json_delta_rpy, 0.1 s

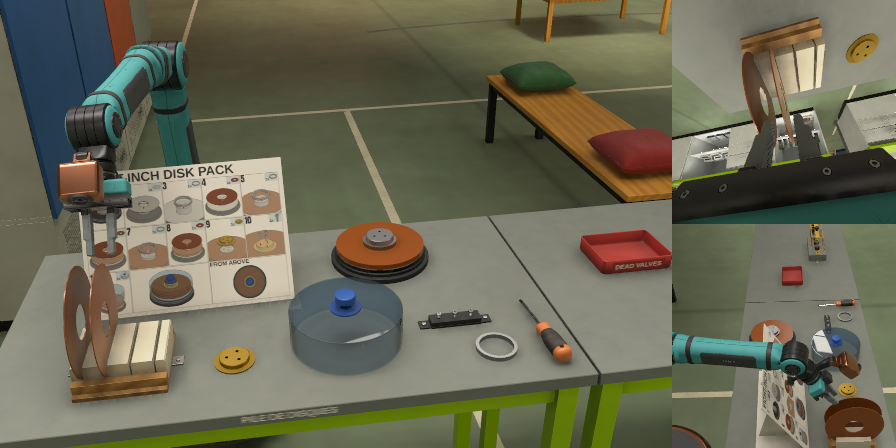R 803 159 214, 54 18 -82, -31 95 0, 26. Base. Camera 1765 792 814, -86 -18 -47, -19 98 -3

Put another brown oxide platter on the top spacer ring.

{"arm": {"position": {"x": 4.2, "y": 1.0, "z": -6.2}}}
